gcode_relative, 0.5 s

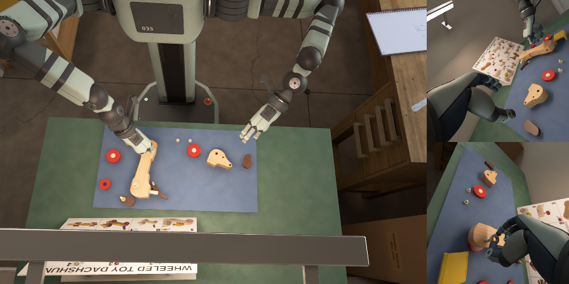R 442 -55 89, -9 -12 -99, 62 77 -15, 8, tips 15 24 91, 15 52 91, 5 37 55, -9 35 49. L 420 288 183, 25 -23 -94, -72 60 -33, 52, tips 13 -7 105, 20 -71 106, 5 -71 105, -8 -34 55. Base. Camera 755 123 1065, -32 6 -95, -1 100 6

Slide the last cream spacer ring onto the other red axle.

T1 G91 G1 X-0.7 Y0.3 Z-9.8 A-0.2 B-0.1 C1.1 S0.0
T2 G91 G1 X-0.4 Y-0.5 Z0.3 A0.0 B0.0 C0.0 S52.2
